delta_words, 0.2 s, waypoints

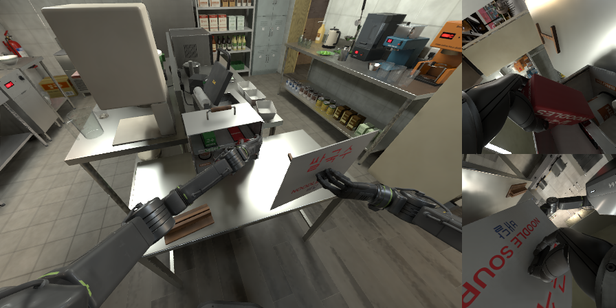R 304 409 330, -44 -3 90, -90 0 -44, 34, tips 12 20 104, 18 52 104, 1 82 106, -11 56 102, -23 58 92. L 79 477 565, -11 28 96, -99 -4 -10, 46, tips 4 -10 103, 19 -71 105, 3 -66 105, -11 -66 102, -23 -67 92. Base. Camera 672, 0 70 72, 100 0 0

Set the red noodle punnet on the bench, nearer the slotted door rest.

R away 1 tipaway 0 close 15t500529489i499502500m503465492r500500500l500500500 L left 1 down 3 away 3 cw 1 tipright 1 close 15t508478497i498514499m500502500r500500500l500500500 B500500500
